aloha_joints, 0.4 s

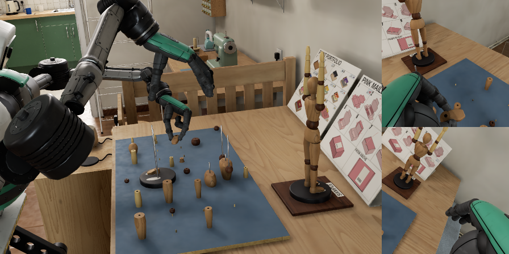R joints 120 37 -73 100 -99 101 -120, 488 -94 421, 0 0 -100, 100 0 0, 96, tips 15 -12 123, 21 106 124, 4 106 125, -13 107 122, -28 104 102. L joints 102 76 -98 100 126 -49 0, 504 237 188, -21 -54 -82, -93 36 0, 4, tips 15 -32 124, 16 -59 125, 6 -45 63, -10 -43 56, -22 -42 51. Torso joints 255. Base. Camera 391 -965 679, 12 93 -36, 98 -16 -7
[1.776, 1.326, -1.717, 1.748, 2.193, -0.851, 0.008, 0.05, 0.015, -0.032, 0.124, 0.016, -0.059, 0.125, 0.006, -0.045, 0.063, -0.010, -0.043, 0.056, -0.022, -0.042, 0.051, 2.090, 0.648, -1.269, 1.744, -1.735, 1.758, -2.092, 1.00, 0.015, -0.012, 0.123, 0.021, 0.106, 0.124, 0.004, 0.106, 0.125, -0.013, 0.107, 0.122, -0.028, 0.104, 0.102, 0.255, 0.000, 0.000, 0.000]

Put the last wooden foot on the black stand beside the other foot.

[1.823, 1.243, -1.727, 1.550, 2.411, -1.166, -0.366, 0.00, 0.016, -0.045, 0.121, 0.018, -0.047, 0.121, 0.006, -0.045, 0.063, -0.010, -0.043, 0.056, -0.022, -0.042, 0.051, 2.095, 0.646, -1.267, 1.740, -1.733, 1.762, -2.094, 1.00, 0.015, -0.012, 0.123, 0.021, 0.106, 0.124, 0.004, 0.106, 0.125, -0.013, 0.107, 0.122, -0.028, 0.104, 0.102, 0.253, 0.000, 0.000, 0.000]
